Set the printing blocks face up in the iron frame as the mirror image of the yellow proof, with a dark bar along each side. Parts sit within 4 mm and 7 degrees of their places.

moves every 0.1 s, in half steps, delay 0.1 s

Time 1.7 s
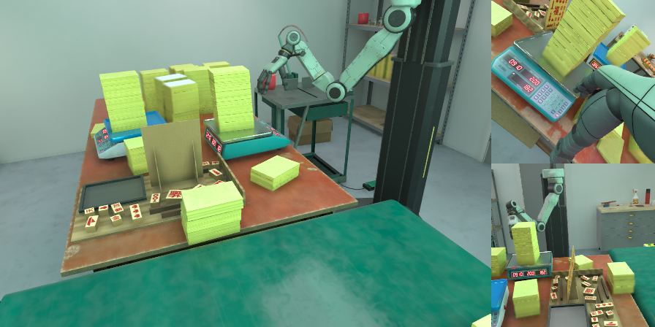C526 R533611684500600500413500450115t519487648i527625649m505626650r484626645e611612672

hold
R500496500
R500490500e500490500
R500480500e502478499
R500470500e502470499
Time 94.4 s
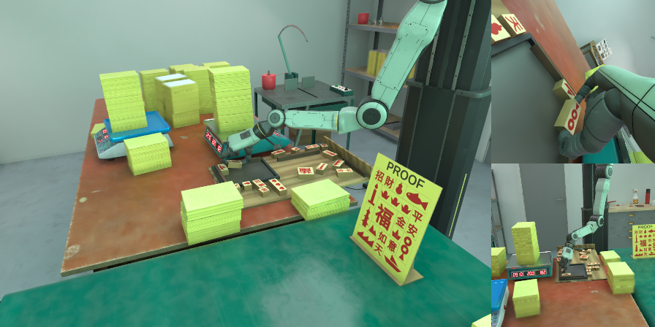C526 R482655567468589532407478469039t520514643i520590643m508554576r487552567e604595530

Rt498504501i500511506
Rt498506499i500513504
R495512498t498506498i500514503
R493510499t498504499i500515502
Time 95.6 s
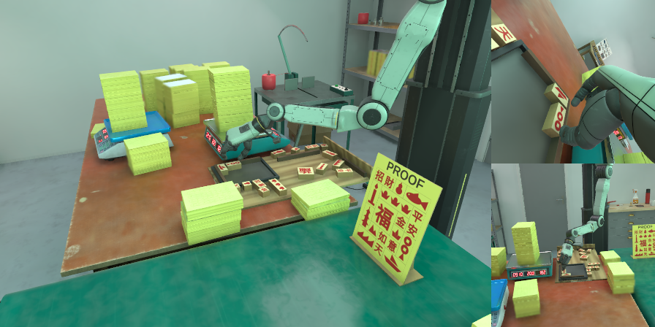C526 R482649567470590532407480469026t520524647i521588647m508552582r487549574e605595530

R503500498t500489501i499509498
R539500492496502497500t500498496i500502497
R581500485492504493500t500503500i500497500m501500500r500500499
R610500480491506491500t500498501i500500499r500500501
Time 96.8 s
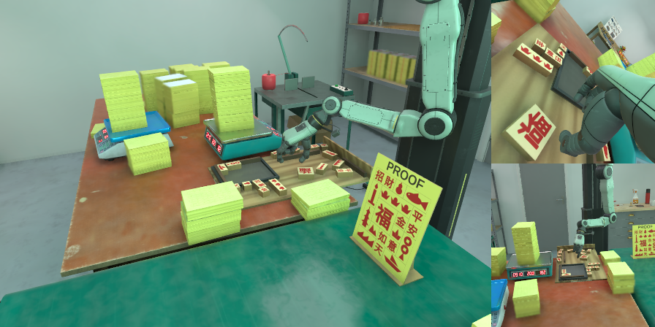C526 R544650555488598516402490484041t518515643i520598644m507552590r487548580e648597508

R626504475487510489500
R612504479488510491500
R594502484491508491500t502500500
R583502485491506491500
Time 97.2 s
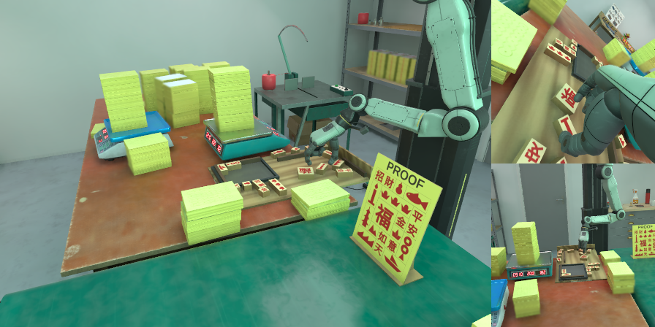C526 R570650549494600507400495492042t518515643i520598644m507552590r487548580e658591489

R576504487492504493500
R569504489493504492500
R556502489494504494500
R540500494495504496500
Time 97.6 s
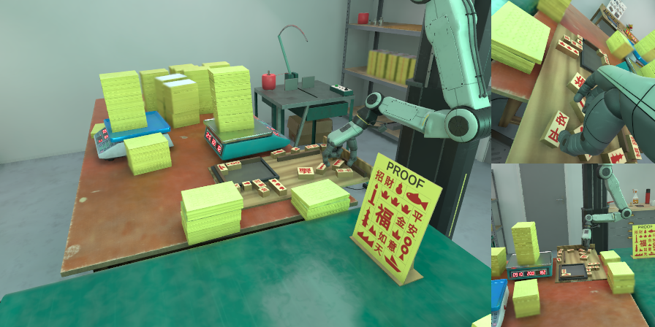C526 R586651546498600502400498496042t520515643i520598644m507552590r487548580e652586474

R521500497
R509500500
hold
hold
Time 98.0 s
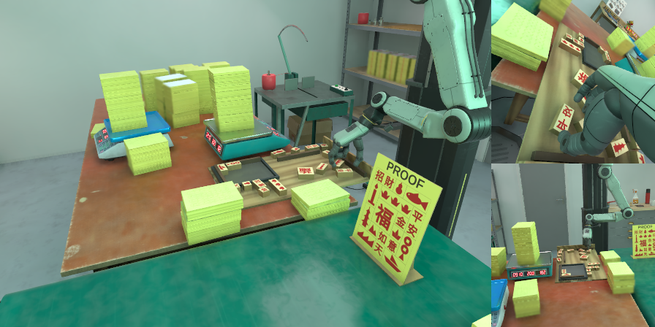C526 R590651545499600501400499497042t520515643i520598644m507552590r487548580e647585470

hold
R498518501499500498500
R497534502
R498534501
R500526500500502500500
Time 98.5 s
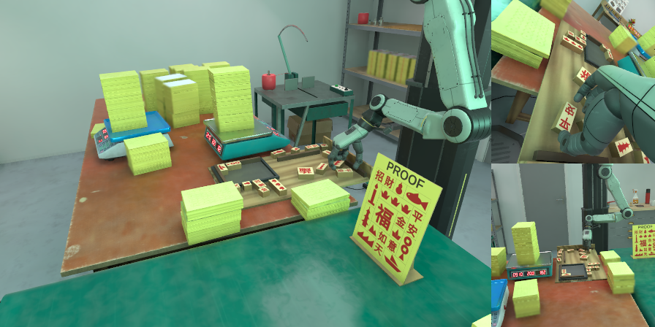C526 R590655545500600500400500497042t520515643i520598644m507552590r487548580e648586471

R500520500
R500514500
hold
hold
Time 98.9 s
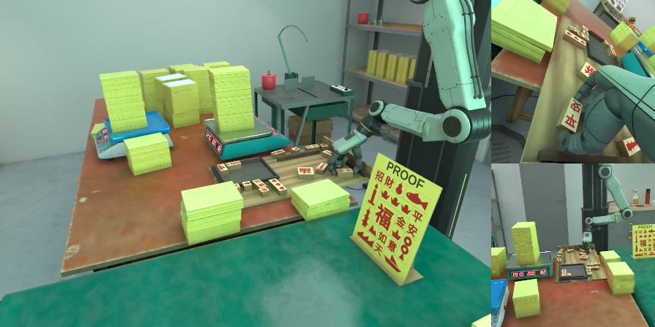C526 R590659545500600500400500498042t520515643i520598644m507552590r487548580e648586472

R500500500t500501497i500498497
Rt501505491i501495492
Ri501495492
Rt501504492i501496492
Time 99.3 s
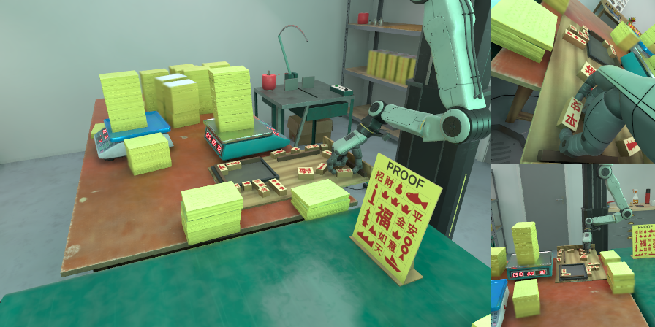C526 R590659545500600500400500498036t520518637i520594638m507552590r487548580e648586472

Rt499503503i500496502m500500499r500500499
Rt499508504i500490503m501500496r500500496
Rt500514502i501486501
Rt502515498i502486497m500500496r500500496
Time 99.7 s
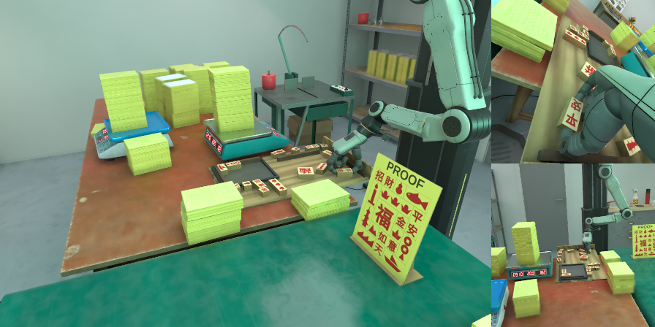C526 R590660545500600500400500498035t519519639i520593639m508552587r487548577e648586472

Rt502515496i502486496m500500496r500500497
Rm500500496r500500497
Ri502486496m500500496r500500497
R500498500m500500496r500501497
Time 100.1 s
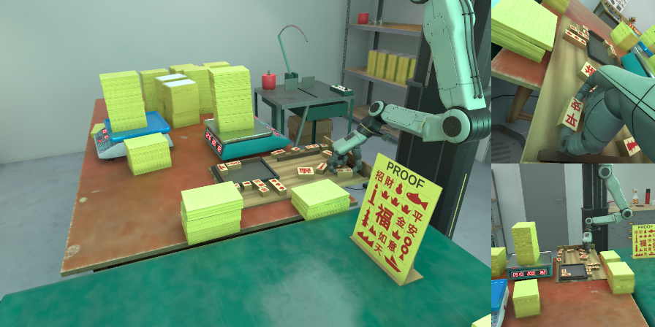C526 R590660545500600500400500498034t521520638i520592638m508552582r487548573e648586472

R500492500
R500484500m500500497r500501497
R500472500
R496460500m500501498r500501498
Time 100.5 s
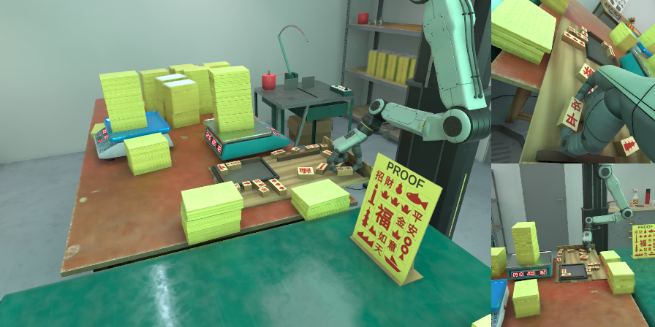C526 R590657545500600500400500498034t520520638i520592638m508553578r487550570e648586471

R474454507500496500500
R451458514499494503500t501514497m500501498r500502499
R429476521498494505500
R413494526498492505500
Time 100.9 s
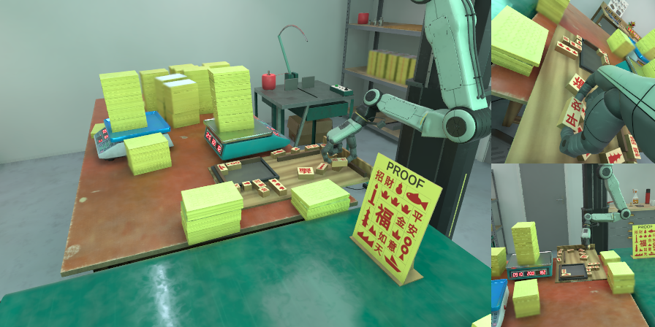C526 R582648547499600500400499495034t520520637i520593638m508554576r487551568e652587476

R401500528498490505500
R391502531499490507500
R386504534499490507500
R385504532499488507500
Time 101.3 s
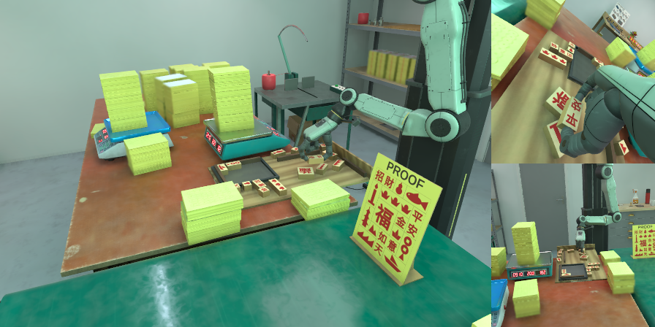C526 R559648554496600499401496488034t520520637i520592638m508554575r487552568e650595497

R383502533499488507500
R384502535498490508500
R384502535498490508500
R384504535499488507500
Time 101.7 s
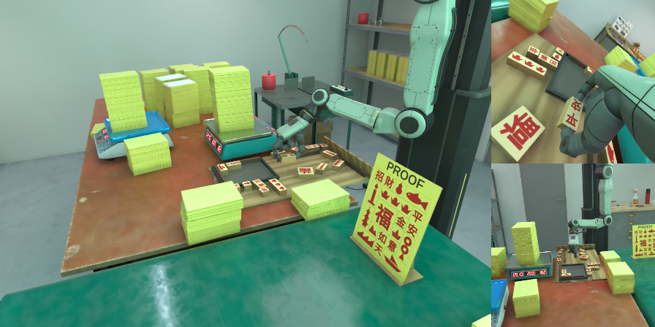C526 R533649561492600497403492479034t520520637i520592638m508554575r487552568e634599516

R384502535500488509500
R386502534499490510500
R401502532499492507500
R424502524498494505500
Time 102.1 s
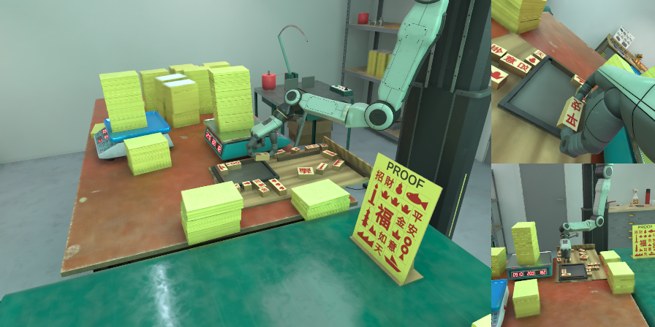C526 R508649568487599495405487471034t520520637i520592638m508554575r487552568e614597532

R448502518500496504500
R470500512500496504500
R483500507
hold
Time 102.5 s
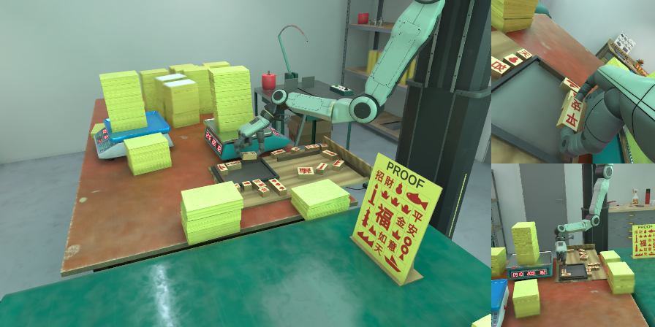C526 R497649571485599494407484467034t520520637i520592638m508554575r487552568e603593539

hold
hold
R502512503496502505500
R503526505491502508500
R503528505
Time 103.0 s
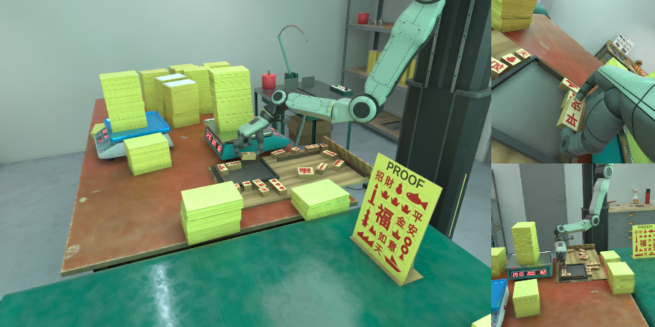C526 R497651571484598493407482468034t520520637i520592638m508554575r487552568e602592540

R502522503
R500518500
R499512498
R497506499
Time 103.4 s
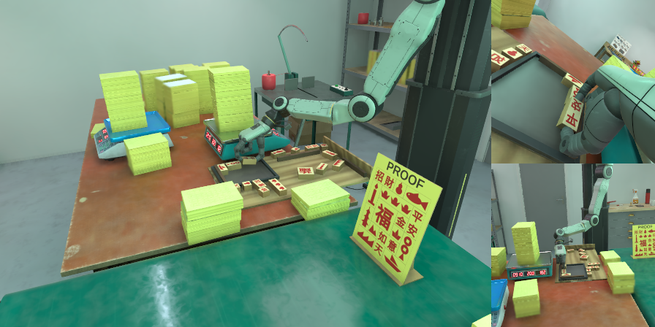C526 R497656572482598490407480469034t520520637i520592638m508554575r487552568e602592541

R494502501
R489500501
R489500501
R496502500
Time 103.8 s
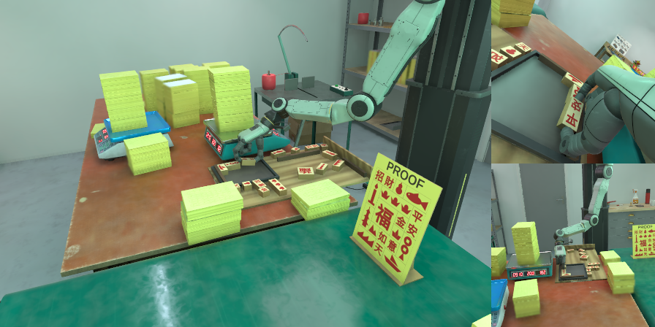C526 R496657572482598490407480469034t520520637i520592638m508554575r487552568e601591542

R500502500t501511498i501490498
Rt500504500i500497500
Rt500500501i500500501
Rt500500502i500501502
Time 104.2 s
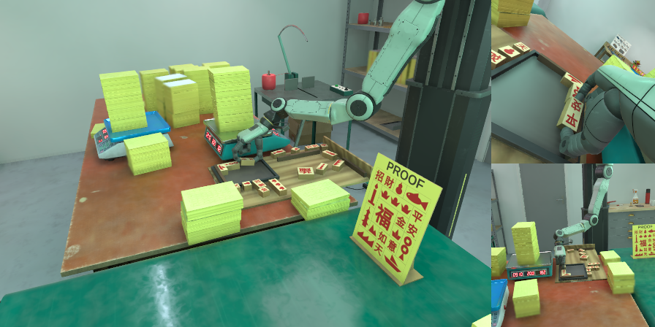C526 R495657572481598490407479469035t520519638i520592638m508554575r487552568e600591542

Rt500500502i500501503
R500502500i499502504
Rt499500505i499502506
Rt499500506i499506508
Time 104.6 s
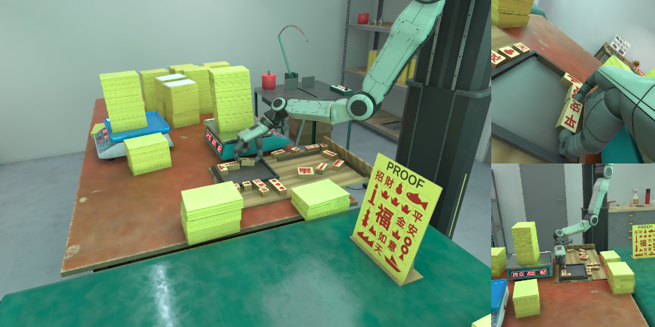C526 R495656572481598490407479469038t520516640i521592640m508554575r487552568e600591542

R497508499499500498500t500502504i499508507
Rt500504501i499510505
R496514497t499505499i499512503
R494510497t498505499i498514502
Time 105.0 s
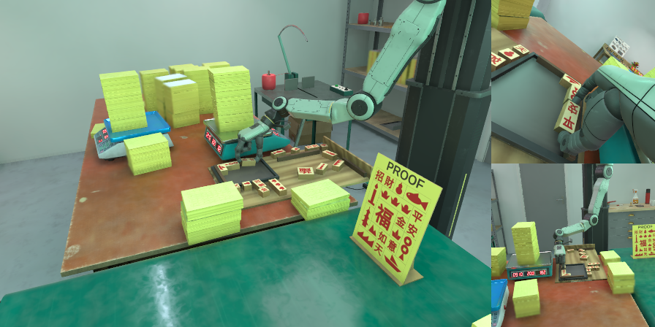C526 R496655573480597489408478469038t519515646i521590647m508554575r487552568e600591542

R494506497t498504499i498515501
R494502497t502500501i499514501m500499513r500497512
R491494496t502499502i499505500r500497511
R491474496t502504502i500500499m500500507r500499505
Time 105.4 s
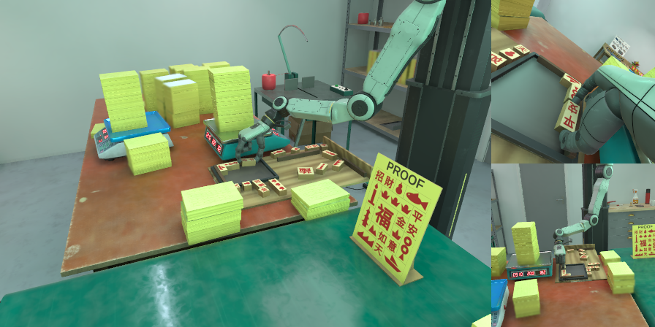C526 R496655573481598489407478469037t518516645i520592649m508553578r487550571e601592542

R494458497t500509501i500496499m500500496r500500497
R499470498t501508500m500500496
Ri500497500m500500496r500500497
Rt499490498i499511499m500500507r500499505
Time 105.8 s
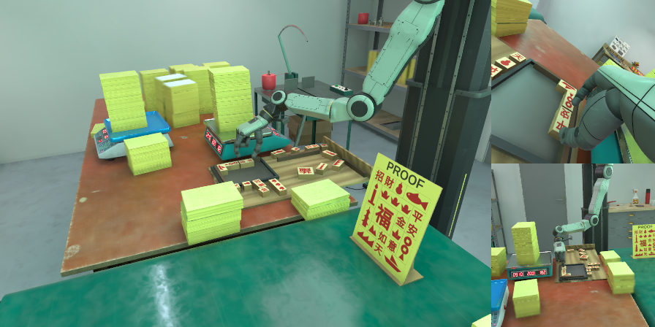C526 R495649572481598490407479469029t520522647i520589648m508553583r487549575e601592541

R500500500t500491501i500508500m500500507
R497498495503496501500t500490501i500508498r500500505
R492494465513474502500t500499496i500499492
R486490434523450503500t501505487i501495487
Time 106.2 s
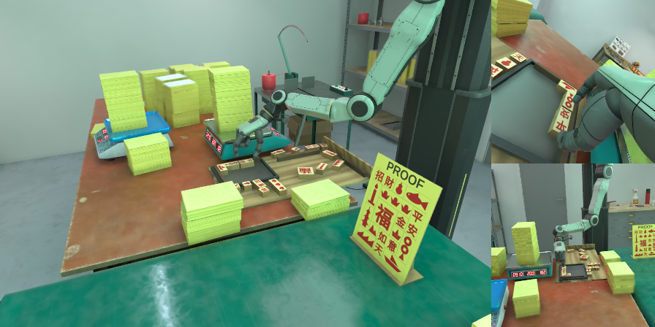C526 R495649572481598490408479468042t520514648i520597647m508553589r487548579e601592541

R481490421526438506500t502509482i502492486
R481494421526436510500t502509486i502492491
R484500422526434513500t501509493i502491496
R486502423522434515500t500509498i500497499
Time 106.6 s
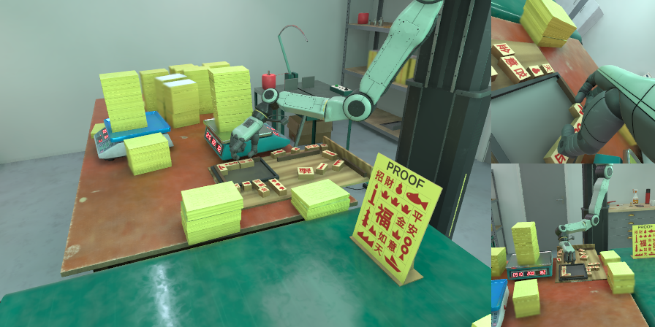C526 R491647557478598501431486429029t522523630i522588631m508553589r487548580e596590539

R487504424518436520500t500506500i501496500
R486510425515436523500t499495502i500498500
R487514427514434524500t500500499i501492498m500500497r500500497
R487514432511436524500t500500499i500499500m500500501r499500500
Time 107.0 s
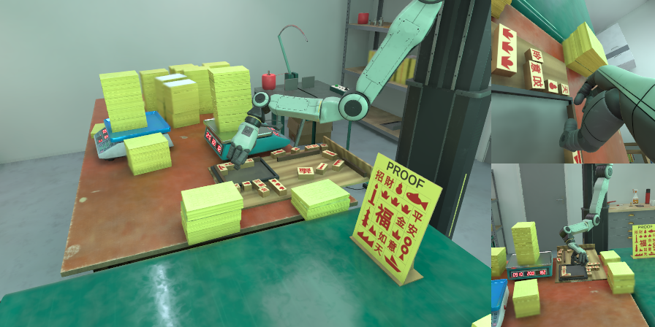C526 R487648539463593502477493403019t522530629i523582630m508553589r487548580e590589536

R486516439506442522500t501501499i500499500m500500501r500500501
R489518449503450521500t501505499i501497500m500500499r500500499
R493512463502464515500t500501501i500501501m500500501r500500501
R494508478500480509500t500501501m500500501r500500501
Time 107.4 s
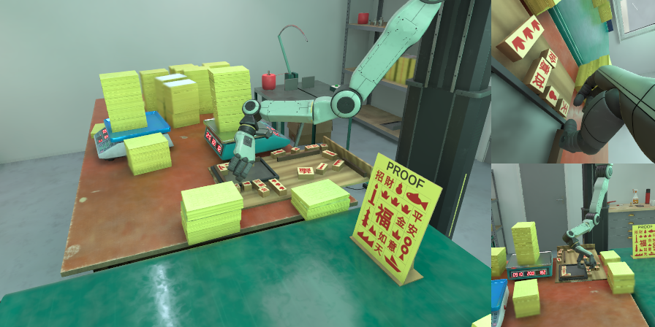C526 R484652525449585488522499402017t522530628i523579630m508553589r487548579e583585535

R497504490499490503500
hold
hold
hold
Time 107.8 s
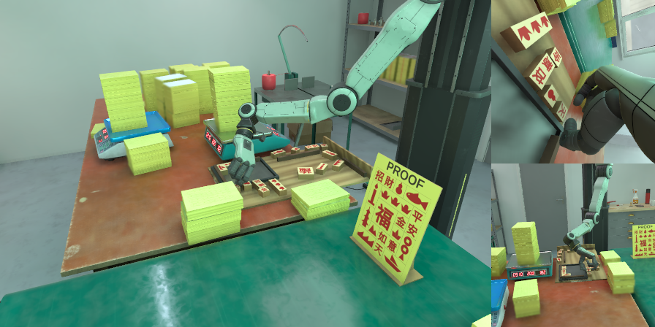C526 R483652522447583482532500405017t522531629i523581631m508553590r487548580e579583535

R502514499
R503528496498500501500
R501530497
R500524500
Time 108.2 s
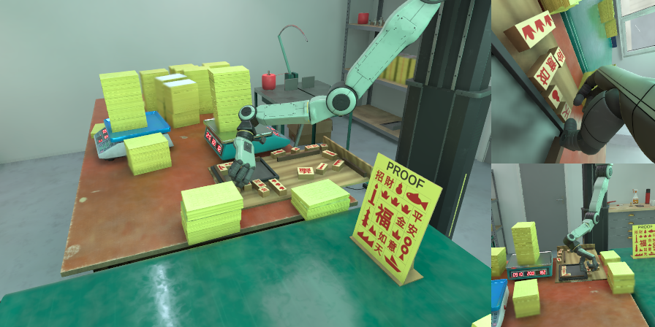C526 R483656521447583482532500405017t522531629i523581631m508553590r487548580e579583535

R501516502
R500510500
R502508499
hold
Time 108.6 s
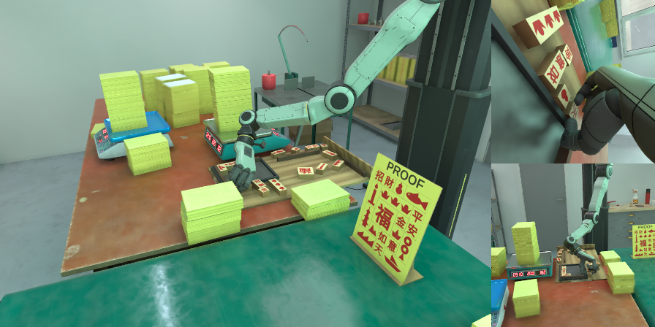C526 R483659522447583482532500405016t521532628i523581631m508553590r487548580e577582536

hold
hold
Rt502499501
Rt501503501i500496500
Rt501504501i500495500
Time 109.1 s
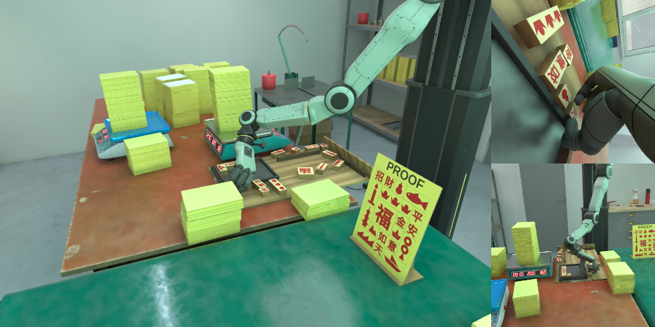C526 R483659522447583482532500405016t521532628i523581631m508553590r487548580e578582536

Ri500495500
Rt502504500i500500499
Rt502502499i501496498m500500499r500500499
Rt502506498i501492496m500499496r500500496
Rt503509497i502488495
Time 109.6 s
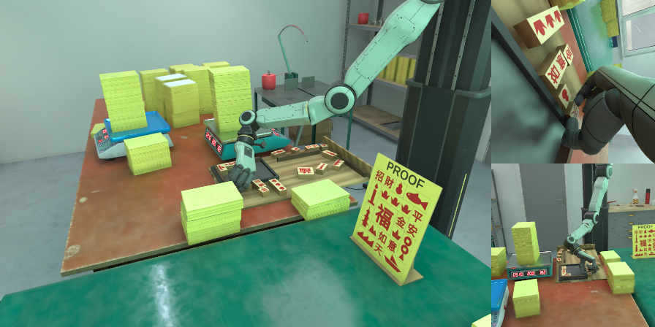C526 R483659522447583482532500405013t520534628i523578631m508553589r487549579e578582536

Rm500500496r500500496
Rm500500496r500500497
Rt502509497m500500496r500500497
Rm500500496r500500497
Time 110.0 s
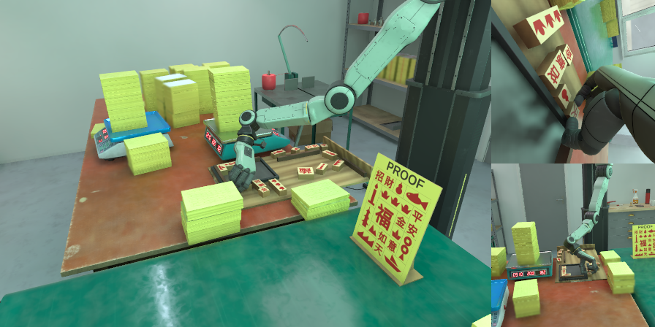C526 R483659522447583482532500405012t521534628i523578630m508552583r487549574e578582536

Rm500500496r500501497
hold
R502502499m500500497r500501497
R502494499
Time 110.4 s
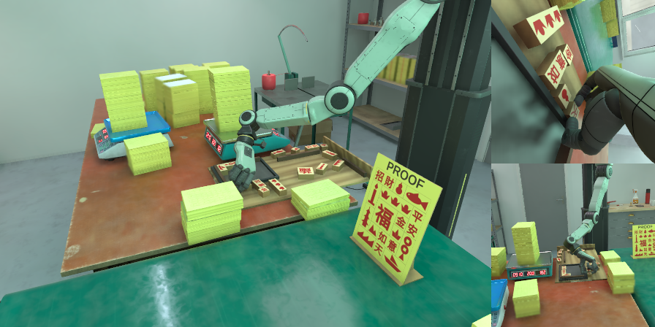C526 R483659522447583482532500405012t521534628i523578631m508552579r487550571e578582536

R502482499m500501498r500501497
R499466498t501508497i501491497
R508460507500504500500t501505498i501494498m500502498r500502499
R530462520500512500500t500504498i501496499
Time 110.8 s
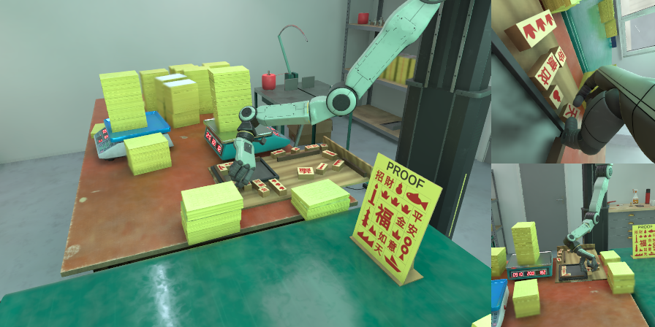C526 R483654522447583482531500405012t522534629i523577631m508553576r487551568e579583535

R545466532500520500500t500505498i501495498
R563482543500528500500t500506497i501494497
R576498554500534500500t500507497i501492497
R588506563500540500500t500508496i501491496
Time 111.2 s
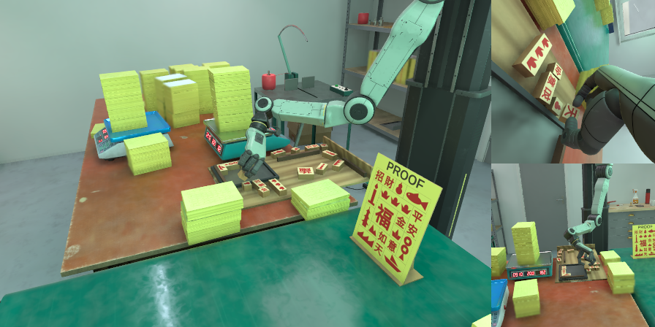C526 R495649530445583492514500401013t522534629i523577631m508554575r487552568e594591533

R596508570500546500500t501509496i502490496
R603510573500548500500
R604510575500548500500
R593510567502544499500t500510495i501490495
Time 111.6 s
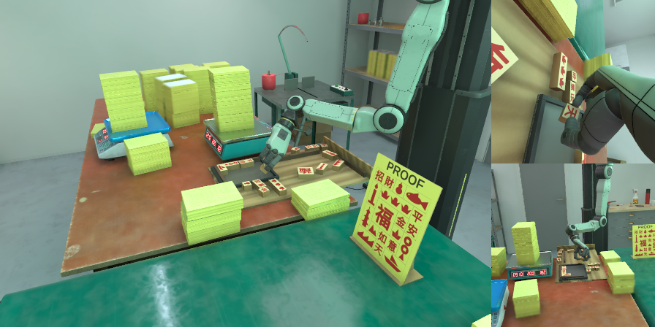C526 R516650546445583510480499402013t522534629i524577631m508554575r487552568e619598526

R573508553502534499500
R551506538502526499500
R533504525502518499500
R518502515
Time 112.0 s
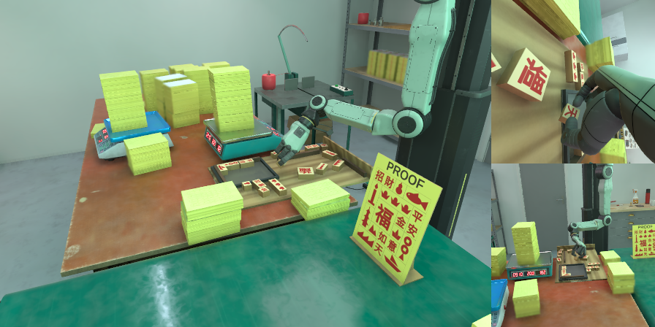C526 R531651557449583523458499409013t522534629i523577631m508554575r487552568e633599517

R507502505t500508496i501491496
Rt500505498i501494498
Rt500504498i501495498
R500500500500502500500
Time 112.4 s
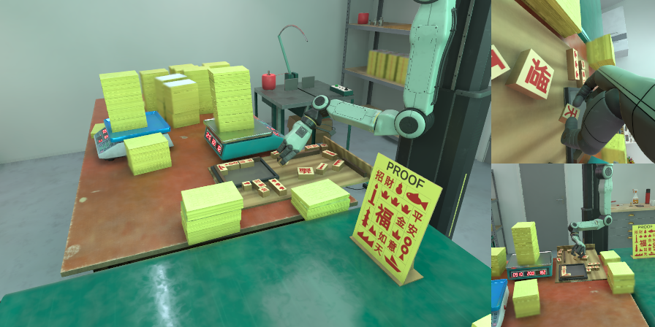C526 R533651558450583524456500410013t522534629i523577631m508554575r487552568e634599516

hold
hold
R500512500
R500526500
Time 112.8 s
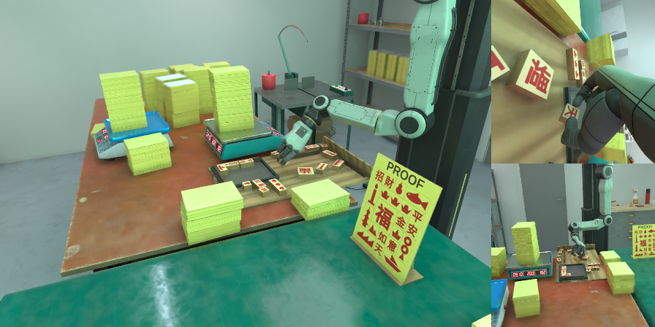C526 R533652558450583525455500411013t522534629i523577631m508554575r487552568e635599516

R500532500
R501528502
R501522502
R502518499
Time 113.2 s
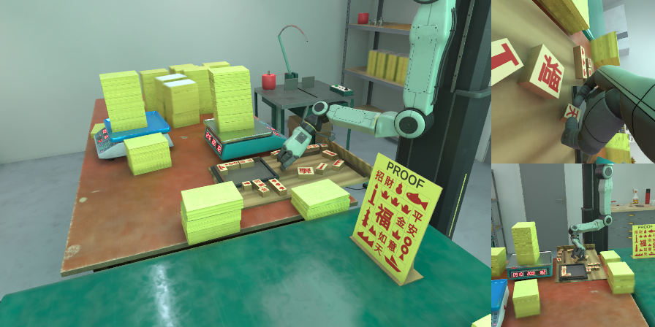C526 R533658559450583525455500410013t521534629i523578631m508554575r487552568e634599516

Rt500505498i501493497m500500501
R500508500t500504499i501494498
Rt500501499i500498499m500499500
Rt501499500i501500500m500500499
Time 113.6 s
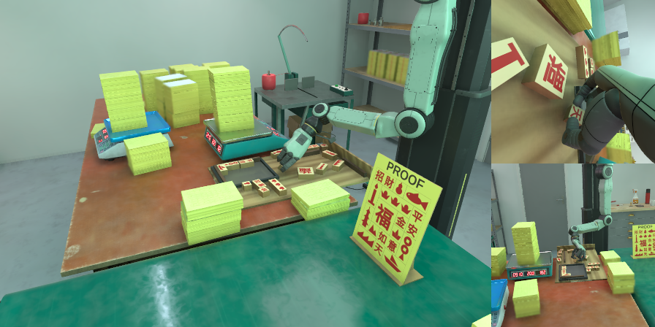C526 R533659559450583525455500411013t520535628i523578631m508554576r487552568e634599516

R497506499i500501500
Rt501498501
Ri499501500
Rt500496501i500503500
